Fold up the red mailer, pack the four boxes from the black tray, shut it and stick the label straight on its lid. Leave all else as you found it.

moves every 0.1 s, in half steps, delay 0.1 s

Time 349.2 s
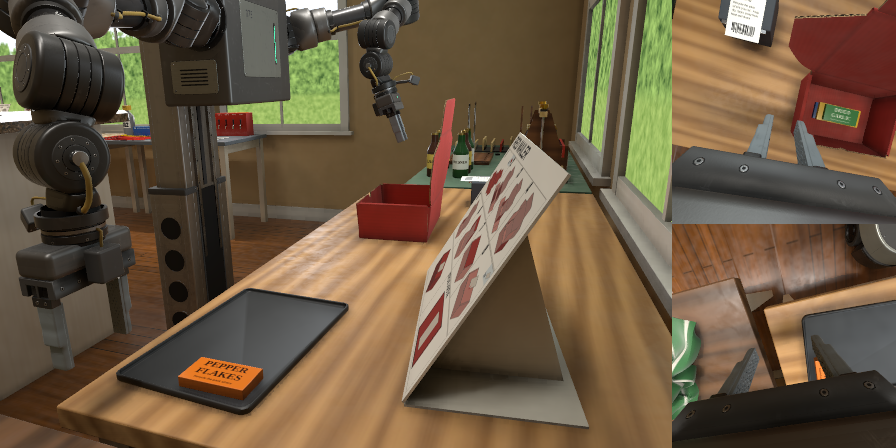C515 R429571378500600500536500593074e405472427 L546538601532594489468500405030e552443653

R527500491
R553500480
R567500478
R555500480e573522497
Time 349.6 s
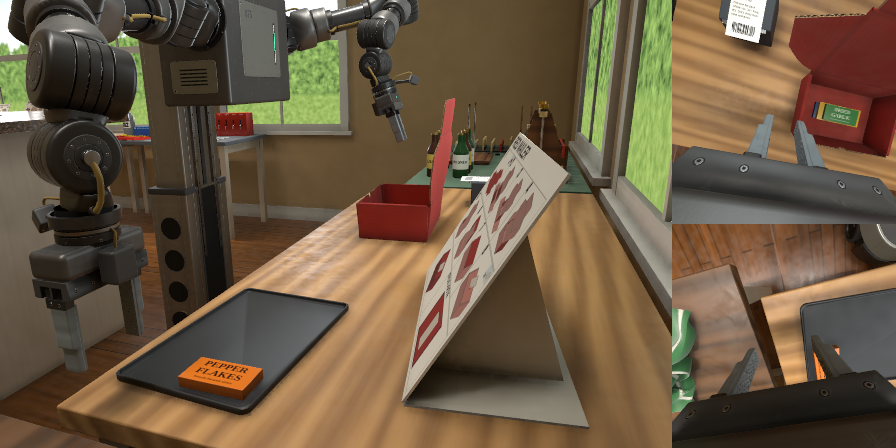C515 R437571375500600500536500593074e414476426 L546538601533594489468500405030e552443653

R534500488e549510500
hold
hold
hold
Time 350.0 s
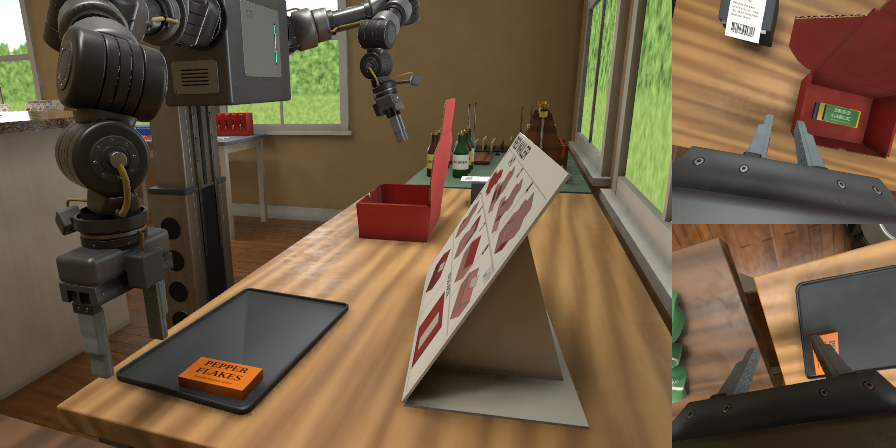C515 R441571374500600500536500593074e420477426 L546538601532594489468500405030e552443653

hold
R475500510
R449500521
R435498524
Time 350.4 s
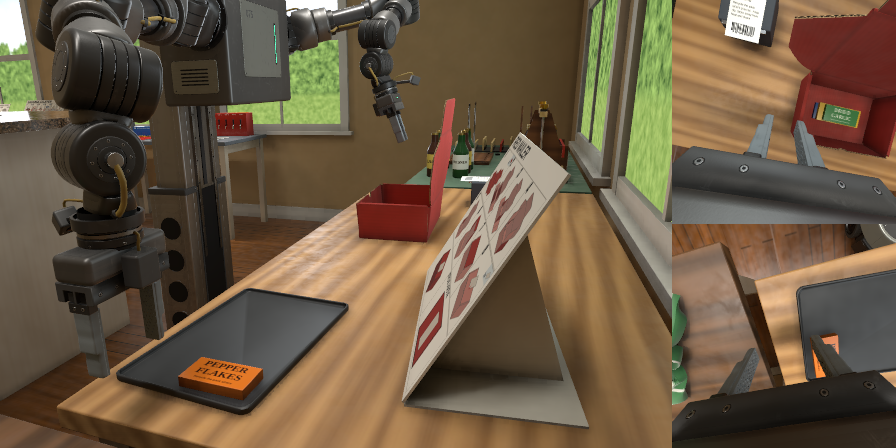C515 R437571375500600500536500593074e413475426 L547539601532594489468500405030e552443653

R443498522
R468498514
R489500506
hold
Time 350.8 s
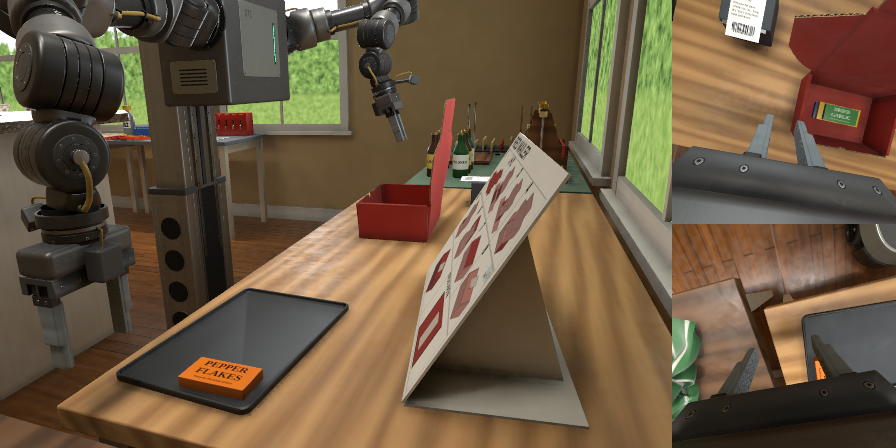C515 R429571378500600500536500593074e405471427 L546538601533594489468500405030e552443653

hold
hold
R525498492
R549498481
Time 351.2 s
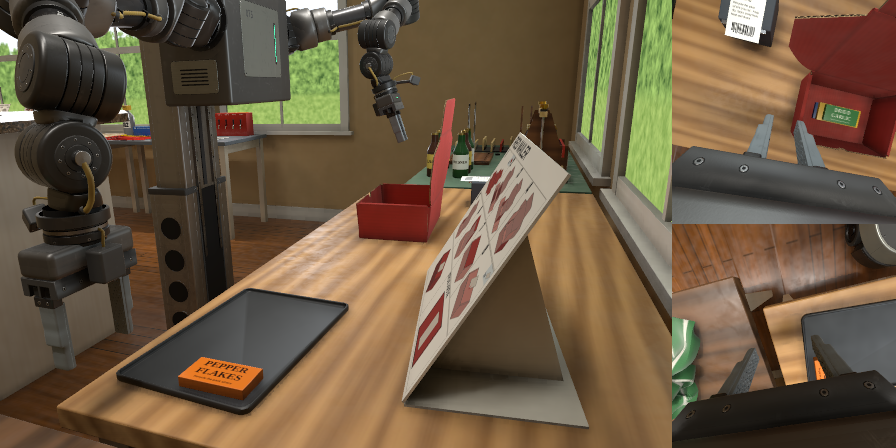C515 R430571378500600500536500593074e406472427 L546538601533594489468500405030e552443653

R565500476
R555502480
R535500490
hold
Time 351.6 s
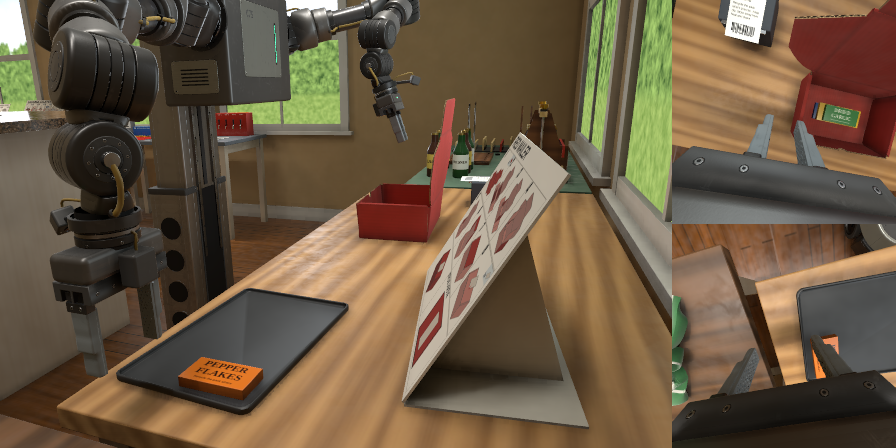C515 R441571374500600500536500593074e419477426 L547539601532594489468500405030e552443653

R498498500
hold
hold
R529502489
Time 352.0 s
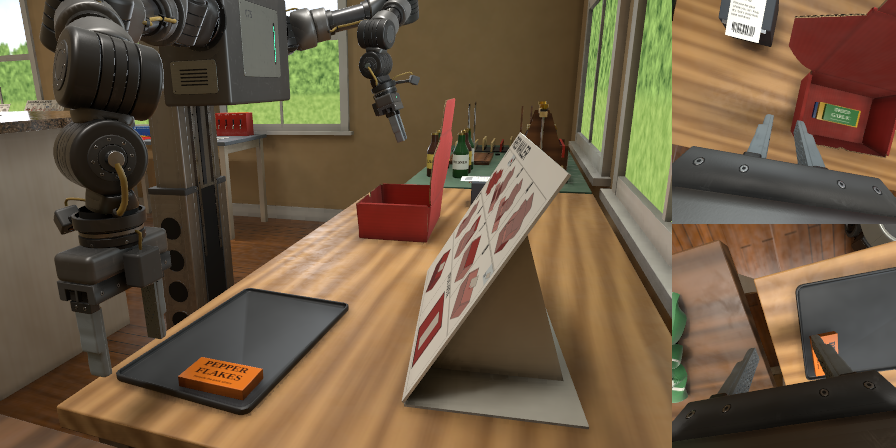C515 R441571374500600500536500593074e419478426 L546538601533594489468500405030e552443653

R553506480502502500500e615530510
R567504476e652540524
R560496473498500500500
R541492481
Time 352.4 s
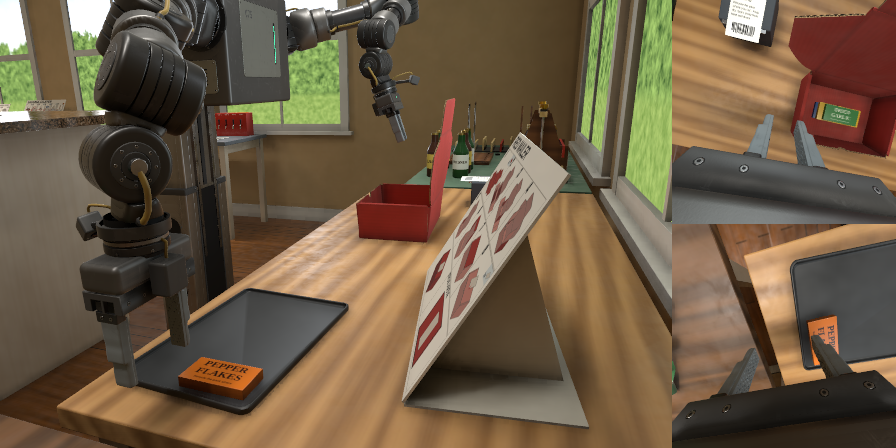C515 R452572370501600501536499593074e442484430 L547538601532594489468500405030e552443653

hold
hold
hold
R500502498
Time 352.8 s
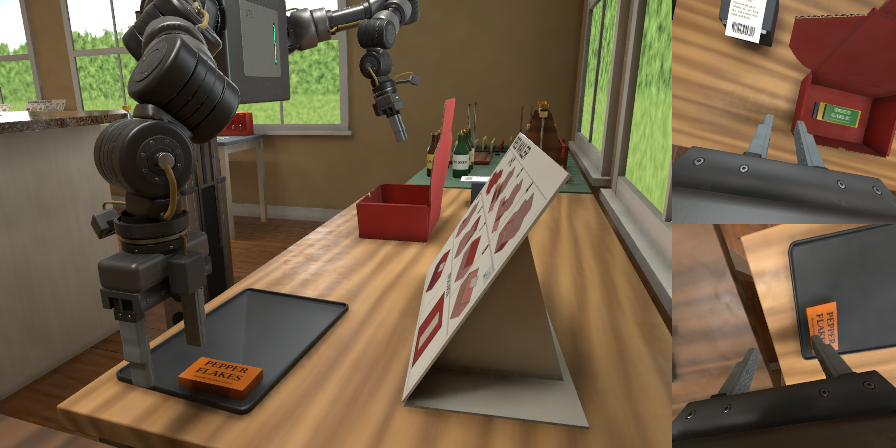C515 R453571369500600500536500593074e445485430 L546538601533594489468500405030e552443653

hold
hold
hold
hold
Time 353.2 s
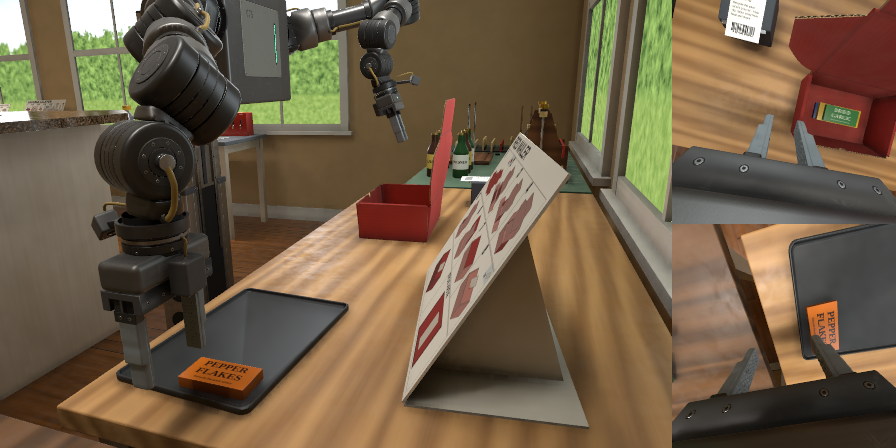C515 R454571369500600500536500593074e445485431 L546538601532594489468500405030e552443653

R475502510e456480483
R456502518e406462474
R443496522500498500500
R443494522
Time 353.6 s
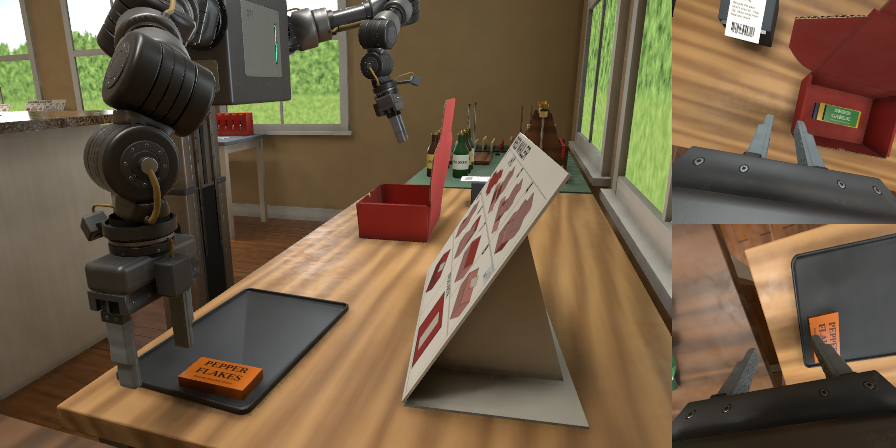C515 R447572371500600500536500593074e431479427 L547539601532594489468500405030e552443653

R447494521
R470496515
hold
hold
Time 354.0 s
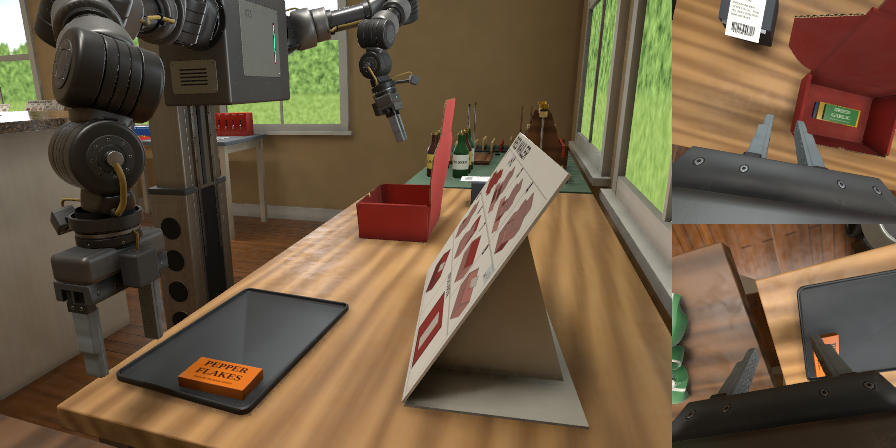C515 R440571374500600500536500593074e418475426 L546538601532594489468500405030e552443653

hold
hold
hold
hold
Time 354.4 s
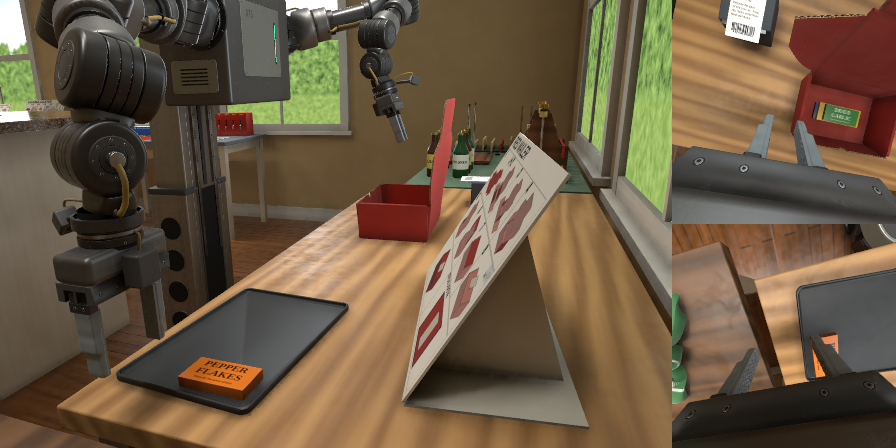C515 R440571374500600500536500593074e419476426 L546538601532594489468500405030e552443653

hold
R500500502
hold
hold
